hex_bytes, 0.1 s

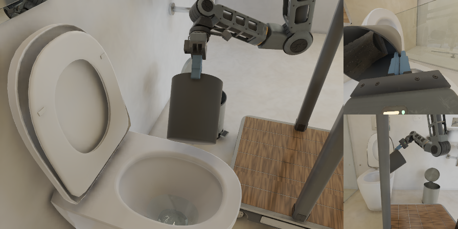R 53 463 708, -14 62 -77, -11 -79 -61, 5. Camera 1145, -3 66 75, 100 5 0

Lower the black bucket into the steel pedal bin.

7DF6D17448EE7B584EFFF
